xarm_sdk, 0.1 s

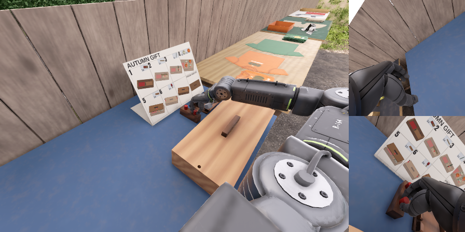R 440 -463 56, 4 1 -100, 100 6 5, 11, tips 13 30 103, 19 53 105, 5 53 104, -8 34 48, -18 34 43. L 282 457 192, 0 0 -100, -92 -40 0, 44, tips 13 -11 105, 17 -67 105, 3 -68 105, -11 -68 102, -24 -70 92. Base. Head -40 43. Camera 114 -54 505, 56 -47 -68, -64 -76 0
right.set_servo_cartesian([439.9, -463.0, 56.1, 177.4, -0.2, 93.3])
right.set_gripper_position(111)
right.move_thumb(13.1, 29.5, 103.4)
right.move_index(19.5, 52.5, 104.7)
right.move_middle(5.1, 52.8, 104.4)
right.move_ring(-7.9, 34.5, 47.7)
right.move_little(-17.9, 34.2, 43.0)
left.set_servo_cartesian([281.9, 457.5, 192.0, -180.0, 0.1, -66.7])
left.set_gripper_position(467)
left.move_thumb(12.7, -10.8, 104.5)
left.move_index(17.5, -67.4, 105.4)
left.move_middle(3.0, -68.1, 105.2)
left.move_ring(-10.7, -68.0, 102.0)
left.move_little(-23.6, -69.9, 92.1)
base.move(0.0, 0.0, 0.0)
head.move(-40.2, 42.9)

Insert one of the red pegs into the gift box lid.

right.set_servo_cartesian([440.4, -463.3, 58.6, 177.4, -0.2, 93.3])
right.set_gripper_position(0)
right.move_thumb(14.9, 44.3, 97.7)
right.move_index(18.8, 44.6, 102.1)
right.move_middle(4.9, 46.3, 101.8)
right.move_ring(-8.4, 35.0, 47.2)
right.move_little(-17.9, 35.2, 43.0)
left.set_servo_cartesian([282.0, 457.5, 192.0, -180.0, 0.1, -66.7])
left.set_gripper_position(470)
left.move_thumb(12.8, -10.6, 104.5)
left.move_index(17.4, -67.2, 105.4)
left.move_middle(3.0, -67.8, 105.2)
left.move_ring(-10.7, -68.1, 102.0)
left.move_little(-23.5, -69.9, 92.1)
base.move(-0.1, -0.1, 0.0)
